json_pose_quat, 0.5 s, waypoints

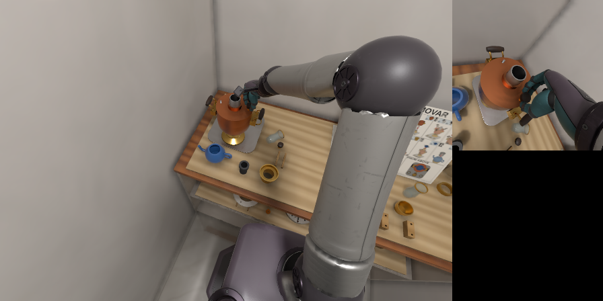R 568 289 256, 0 0 -100, 79 61 0, 20, tips 15 29 124, 24 64 125, 7 65 125, -10 40 65, -21 40 58. Base. Camera 6 177 858, 48 18 -86, 35 -94 0
{"arm": {"position": [0.568, 0.289, 0.256], "rotation": [0.002, -0.442, -0.897, -0.001], "gripper": 0.020, "thumb": [0.015, 0.029, 0.124], "index": [0.024, 0.064, 0.125], "middle": [0.007, 0.065, 0.125], "ring": [-0.010, 0.040, 0.065], "little": [-0.021, 0.040, 0.058]}, "base": [0.000, 0.000, 0.000]}

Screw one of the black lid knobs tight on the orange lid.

{"arm": {"rotation": [0.003, -0.754, -0.657, 0.002], "gripper": 0.005, "thumb": [0.017, 0.049, 0.117], "index": [0.023, 0.055, 0.122], "middle": [0.005, 0.054, 0.121], "ring": [-0.010, 0.040, 0.059], "little": [-0.021, 0.041, 0.054]}}
